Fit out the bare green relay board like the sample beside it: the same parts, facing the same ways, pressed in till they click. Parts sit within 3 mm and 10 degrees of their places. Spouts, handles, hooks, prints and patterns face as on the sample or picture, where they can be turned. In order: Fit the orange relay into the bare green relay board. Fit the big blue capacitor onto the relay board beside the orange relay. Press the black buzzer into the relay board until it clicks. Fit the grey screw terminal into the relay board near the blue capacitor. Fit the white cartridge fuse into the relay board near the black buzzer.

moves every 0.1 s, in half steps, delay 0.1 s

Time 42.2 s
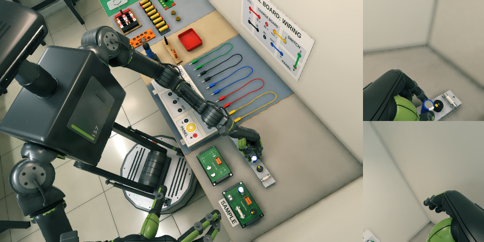C563 R480618261545539581589488457096t515488623i521606624m504606625r487607622l472604602e400668214 L523723312518569429403500476007t517468624i516437626m507455563r490457556l478458550e441703397

L499502502
hold
hold
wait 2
L500498504
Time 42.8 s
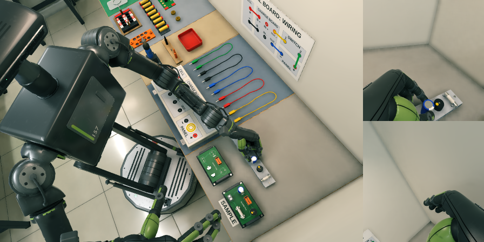C563 R480618261545538581589488457096t515488623i521606624m504606625r487607622l472604602e400668214 L523724312518568429403500476007t517468624i516437626m507455563r490457556l478458550e440703397

hold
hold
hold
L500498504501508498500
L501498507502516496500
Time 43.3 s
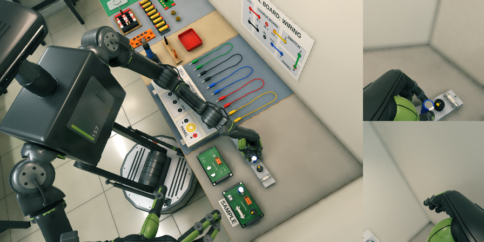C563 R480618261545538581589488457096t515488623i521606624m504606625r487607622l472604602e400668214 L523725312518568429403500476007t517468624i516437626m507455563r490457556l478458550e440703397

L500498506502514496500
hold
L499498502500502500500
hold
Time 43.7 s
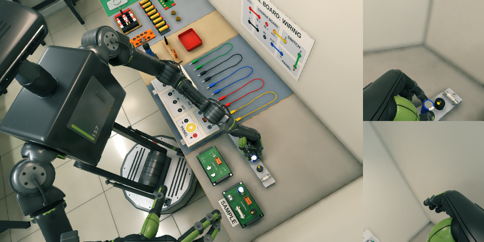C563 R480618261545539581589488457096t515488623i521606624m504606625r487607622l472604602e400668214 L523725313513569429401503484007t517468624i516437626m507455563r490457556l478458550e442701401

hold
hold
hold
L497500501500502500500
L497502501
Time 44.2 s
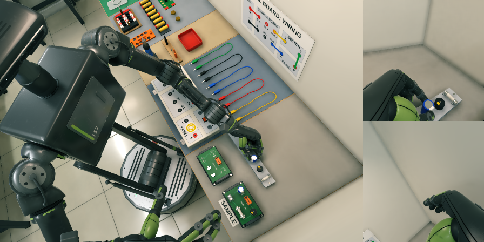C563 R480618261545539581589488457096t515488623i521606624m504606625r487607622l472604602e400668214 L523725312513569429401502485007t517468624i516437626m507455563r490457556l478458550e443701401

L497504501
L497506501
L497504501
Lt500484495
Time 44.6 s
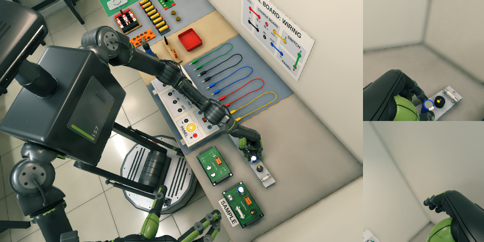C563 R480618261545539581589488457096t515488623i521606624m504606625r487607622l472604602e400668214 L523726312512569429401502485007t517468624i516437626m507455563r490457556l478458550e443701401

hold
hold
Lt501492498i501509497
Lt501500500i500500501
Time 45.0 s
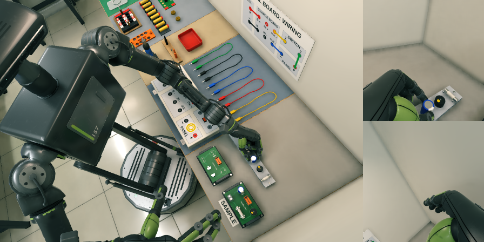C563 R480618261545539581589488457096t515488623i521606624m504606625r487607622l472604602e400668214 L523726312512569429401502485007t516468624i516437626m507455563r490457556l478458550e443701401

L498494504t501502500i500498500
L497492507t500504500i500496500
L497486512t500510500i500490499m500501503r500501502l500501501
L496480514500502500500t499517500i499484499m500501507r500503503l501502505e509490519
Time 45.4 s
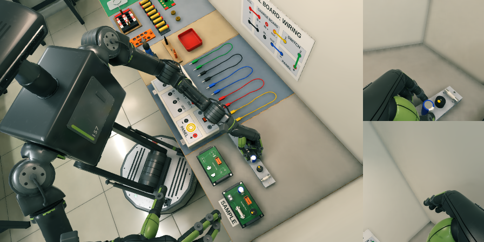C563 R480618261545538581589488457096t515488623i521606624m504606625r487607622l472604602e400668214 L522725313512569429401502485012t516472624i516434626m507455563r490457556l478458550e442701402

L498482510502506501500t499513500i499488500m499501508r500502506l500501504
L501488507504512500500m499500506r500501504l501502504
L502492505508522501500i500499500m499500505l501501504
L505492504510530502500m500500503r500500502l501501504
